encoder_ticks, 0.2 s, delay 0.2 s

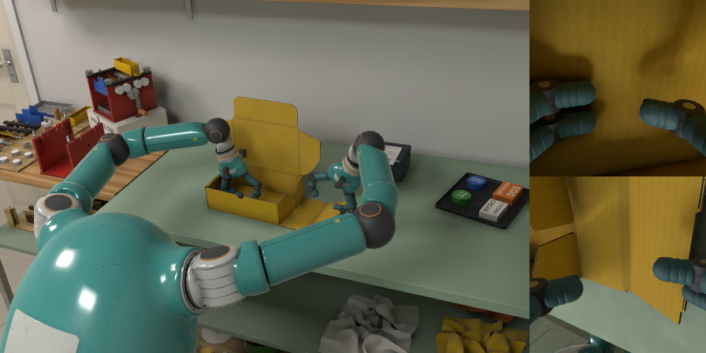R joints 113 78 -71 80 -53 81 -65, 585 -223 65, -3 54 -84, 4 -84 -54, 58, tips 0 -32 130, 12 31 130, -12 54 135. L joints 116 50 -68 87 -87 81 -23, 588 31 9, 11 -24 -96, 5 -97 25, 29, tips 0 24 129, 12 -23 131, -12 -22 130. Torso joints 330. Base. Camera -651 -838 942, 73 47 -49, 51 -86 -7
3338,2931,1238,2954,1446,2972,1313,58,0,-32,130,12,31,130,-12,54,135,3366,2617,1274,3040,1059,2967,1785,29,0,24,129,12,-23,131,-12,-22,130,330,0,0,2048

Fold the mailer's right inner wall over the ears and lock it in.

3347,2928,1232,2946,1426,2988,1316,42,0,-33,130,12,30,131,-12,20,129,3348,2619,1269,3048,1049,2945,1786,37,0,24,129,12,-23,131,-12,-38,139,330,0,0,2048
